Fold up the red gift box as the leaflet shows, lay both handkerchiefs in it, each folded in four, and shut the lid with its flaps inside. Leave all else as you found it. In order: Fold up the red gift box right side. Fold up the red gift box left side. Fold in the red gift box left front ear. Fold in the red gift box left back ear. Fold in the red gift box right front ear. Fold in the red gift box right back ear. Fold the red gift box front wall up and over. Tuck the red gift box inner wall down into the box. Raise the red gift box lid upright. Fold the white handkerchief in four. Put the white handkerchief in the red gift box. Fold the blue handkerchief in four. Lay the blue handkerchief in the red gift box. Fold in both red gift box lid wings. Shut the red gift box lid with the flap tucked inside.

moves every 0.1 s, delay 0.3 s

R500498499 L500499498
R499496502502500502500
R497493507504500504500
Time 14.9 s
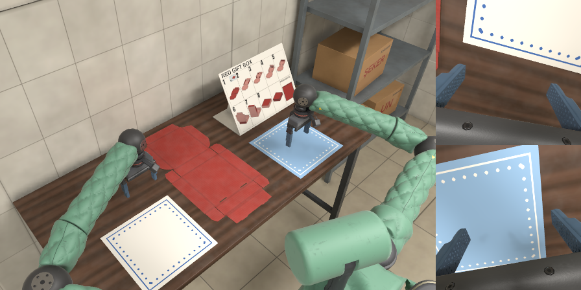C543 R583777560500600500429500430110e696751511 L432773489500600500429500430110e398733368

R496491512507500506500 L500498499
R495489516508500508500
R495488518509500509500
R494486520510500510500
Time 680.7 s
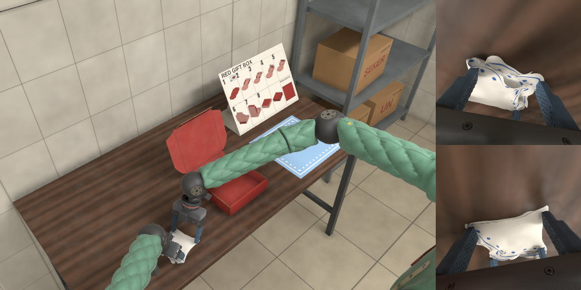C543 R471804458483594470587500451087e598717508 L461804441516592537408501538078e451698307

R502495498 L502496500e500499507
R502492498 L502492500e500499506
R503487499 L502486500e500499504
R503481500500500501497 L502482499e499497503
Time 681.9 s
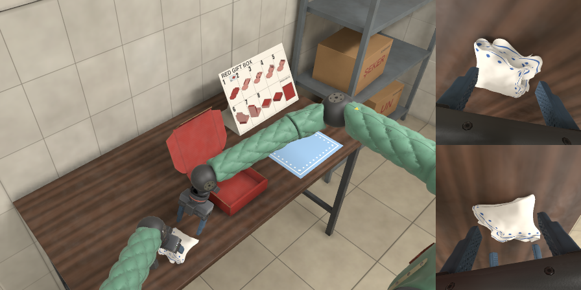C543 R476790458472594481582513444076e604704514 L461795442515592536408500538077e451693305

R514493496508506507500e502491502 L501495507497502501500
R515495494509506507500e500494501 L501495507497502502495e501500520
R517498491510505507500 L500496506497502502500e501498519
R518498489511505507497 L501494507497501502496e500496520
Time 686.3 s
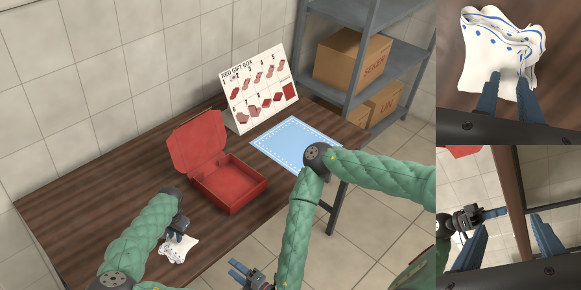C543 R511806430425500566500600500058e592742494 L464802454502600502413500550023e454688339

L502503500
L504503499500501500500
L506503499500502500508
L509503498500502500500
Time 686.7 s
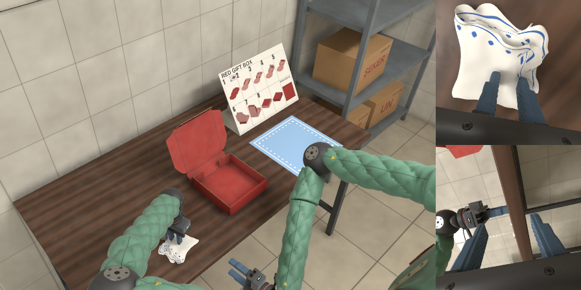C543 R512805430425500566500600500058e592742494 L464805454500600500413500550023e454689342

L512503498500502500500
L513503497500503500500
L514503497500504500500
L516503496500504500500
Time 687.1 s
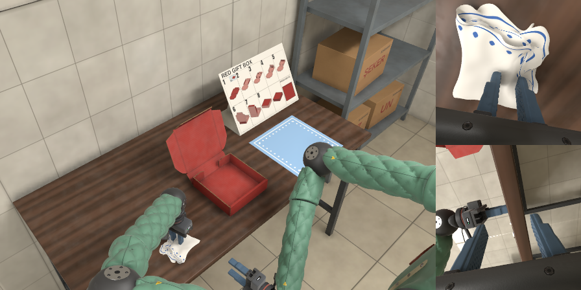C543 R511806430425500566500600500058e592742494 L466805454500600500414500552021e454689343

L517503496500504500500
L517503496500504500500
L518503496500504499500
Re500501500 L519503496500505499500e502504508
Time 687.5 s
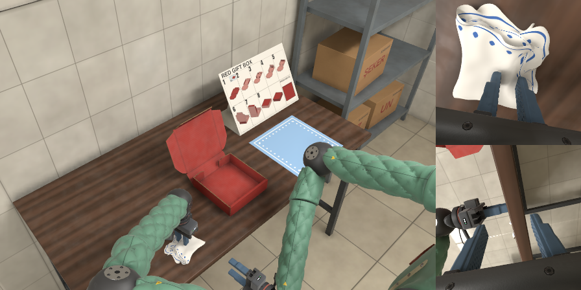C543 R511806430425500566500600500058e592742494 L471805453499600500417499556021e454689343

L519503496500505500500
L520503496500505500500
L519503496499505500500
L520503496500505500500
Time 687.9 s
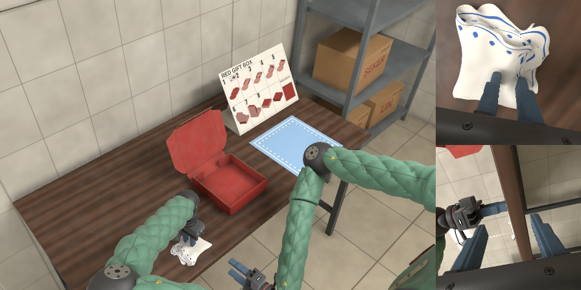C543 R511806430425500566500600500058e592742494 L477805452500600501421500561021e454688343

L519503496500505500500
L519503495500505500500
L519503495500504500500
L518503496500504500500
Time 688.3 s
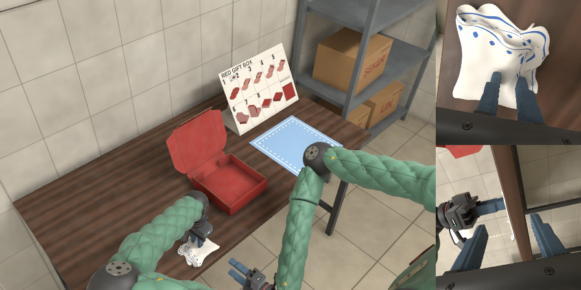C543 R511806430425500566500600500058e591742494 L484805451499600501425499566021e455687344

L518503496500504499500
L517503497499504499500e502505508
L515503497e502504508
L514503497500501500500e502503508
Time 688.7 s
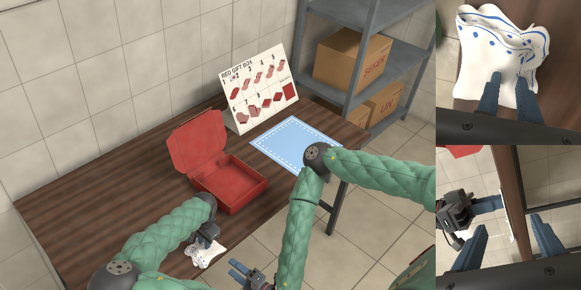C543 R511806430425500566500600500058e591742494 L490805450499600501430499571021e455688345

L513503497e501504505
R501498500 L511503497e501507505
L509503497
L506503498
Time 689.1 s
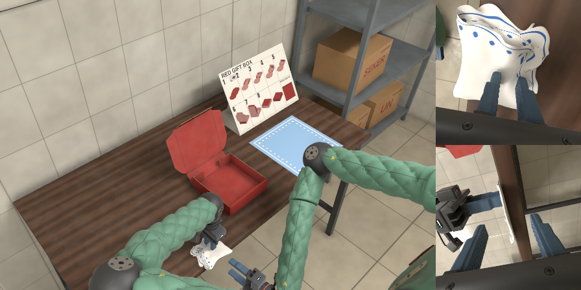C543 R511805430425500566500600500058e591742494 L495805449500600500432499573021e455687346

hold
hold
L504503498
L505503497
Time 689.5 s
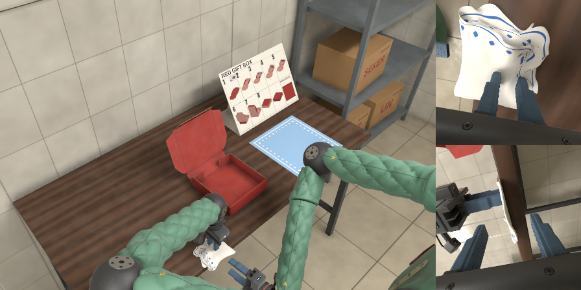C543 R511805430425500566500600500058e591742494 L497805448500600500432499573021e455687347

L505503496
L505503496
L504500497
L502497498
L501491499
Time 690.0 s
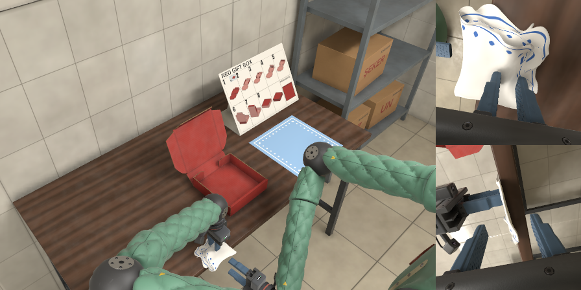C543 R511805430425500566500600500058e591741494 L498805448500600501432499573021e455687347

R501498500500500500494 L501484499500500500503
R497498504e510509504 L498481499501500499500
R493498507500500500490e517515506 L493481497502500498505e497495488
R491498510e518515506 L490482495503500497500e496496484
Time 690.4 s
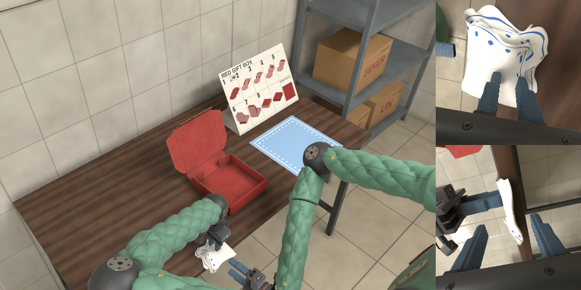C543 R511806430425500566500600499058e591742494 L499803447500600500432500573021e455686346

R490496509500500500497e513509504 L488482495503500497503
R491498509e511508503 L488483493503500497500
R491498508500500501497e510508503 L488483492503500497500
R492498507e510509502 L488483490503500497500
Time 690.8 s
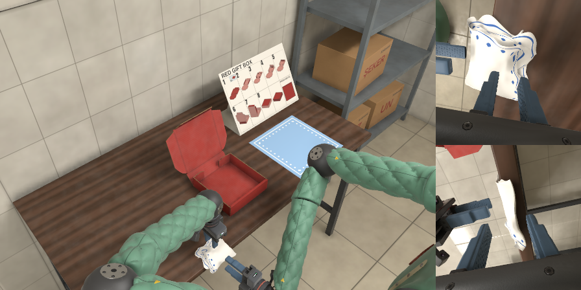C543 R508805433425500566500600499045e596745496 L495796446503600504432500573029e454683340

R494498506e510510502 L488485488503500497505
R496497505e510509502 L488486486502500498500
R497498504501499500481e510510501 L488487486501500499500
R498498502e510511500 L487486486501500499500
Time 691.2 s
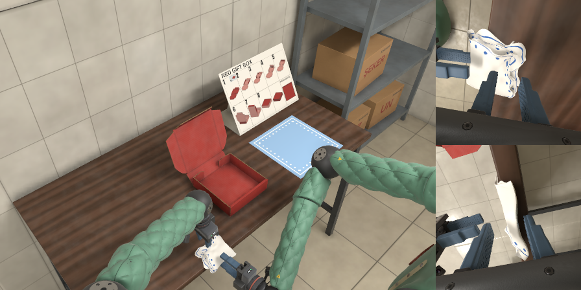C543 R504805436425500566500600499042e600749497 L490789442507599508432499573034e452681330

R500499501500500500486e509511499 L487488486501500499504
Re506508499 L487489485502500499500
R501498501500500500495 L487490485502500498500
L487492485
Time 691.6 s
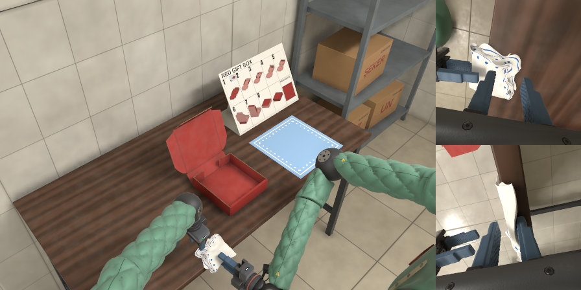C543 R503805437425500566500600500013e605752498 L484784436510599510432499573038e451679319

L488493487501500499500
L493495492
hold
hold
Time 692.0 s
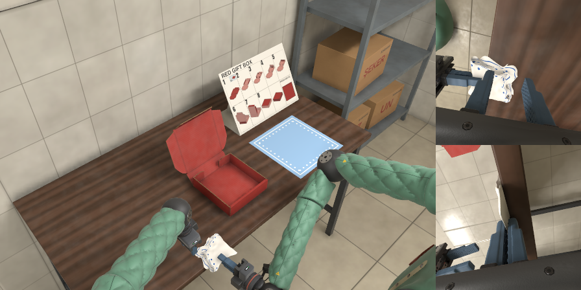C543 R502804437425500566500600500003e606754498 L478781430512599512432499573038e451679309

hold
hold
hold
hold
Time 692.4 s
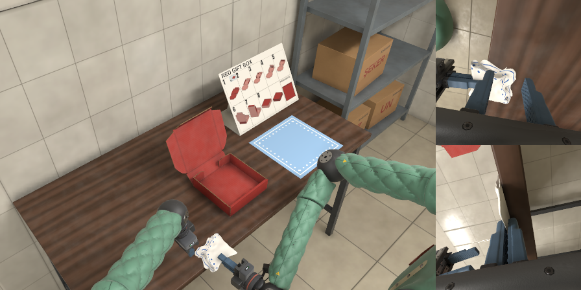C543 R502804438425500566500600500003e606754498 L477781429512598513432499573038e451679306

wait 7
R501495500498500499500
R501491500496500497500
R501489500494500495500
R501489500493500494500
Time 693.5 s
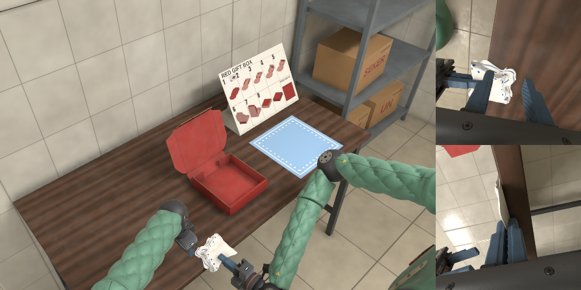C543 R502804438425500566500600500003e606754498 L477781429512598513432499573038e451679306

R500489500493500493500
R500489501492500493500e503492507
R501489502491500492500e504491508
R501489502491500492500e505492508
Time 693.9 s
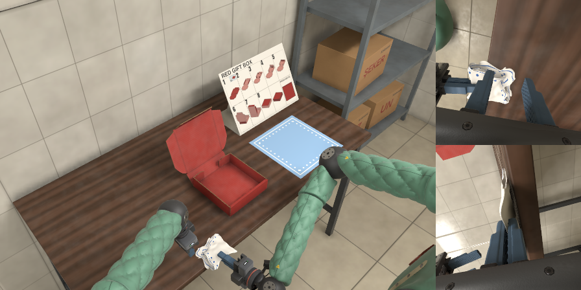C543 R502801438425512566508599491003e608752500 L477781429512598513432499573038e451679306

R500490502490500491500e506493507
R500490503489500491500e506492507
R500488504489500490500
R501487503489499490500
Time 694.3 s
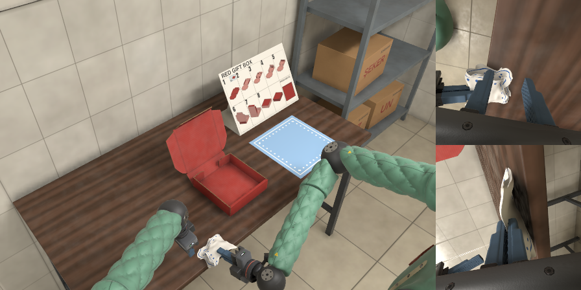C543 R502797438428528563519596479003e610749503 L477781429512598513432499573038e451680306

R500486504489500490500
R500486505489500490500
R500485506489500490500
R500484507488500490500
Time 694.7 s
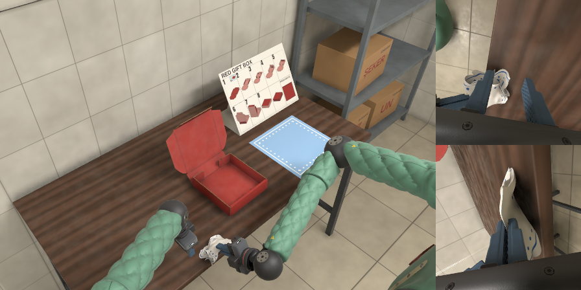C543 R502792440433548557533587464003e613745507 L477781429512598513432499573038e451679306

R500484507489500490500e503486508
R500483508489500489500
R500483509489500490500
R500482510489500491500
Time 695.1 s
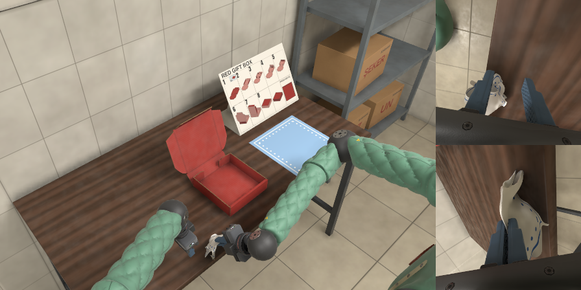C543 R501787442442566547544575451003e616742510 L477781429512598513432499573038e451679306

R501481511490500492500
R502480513491500492500
R503480515492500492500
R504480517492500493500
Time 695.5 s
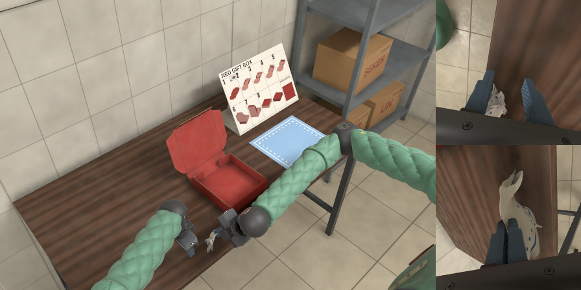C543 R501780446452580536554560441003e617736513 L477781429512598513432499573038e451679306

R505480519493500493500
R506480521493500494500
R506484521495500495500e510488508
R506488522496500497500
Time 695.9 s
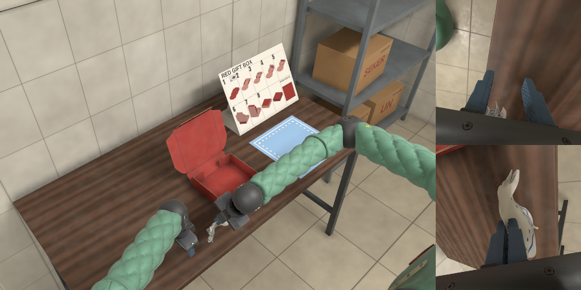C543 R501772453461588526560546434003e620731517 L477781429512598513432499573038e451679306

R507491524498500498500
R507492524498500499500
R508494525499499499500
R509495527
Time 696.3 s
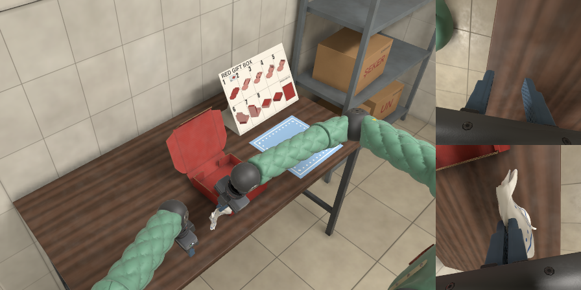C543 R503767462467592520563538432003e625725520 L477781429512598513432499573038e451679306

R510496528
R510496528499499499500
R510496529
R509496529
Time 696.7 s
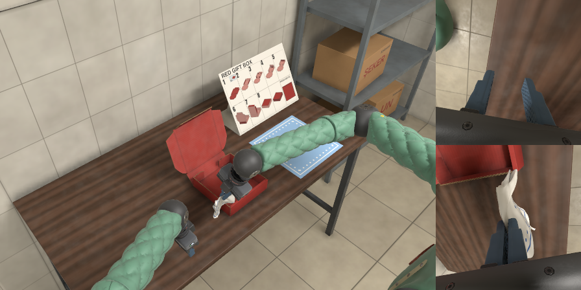C543 R506765473468593519564536432003e633723523 L477781429512598513432499573038e451679305

R508497528
R507497527500499500500
R506497527e510496503
R504498526e509496503
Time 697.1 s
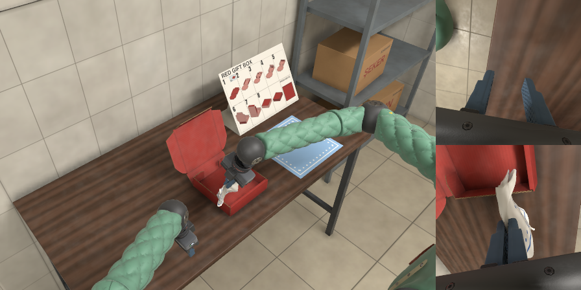C543 R509764485468593517565535432003e641722526 L477781429512598513432499573038e451679305

R502499526
R501500527
R499500527
R498501528
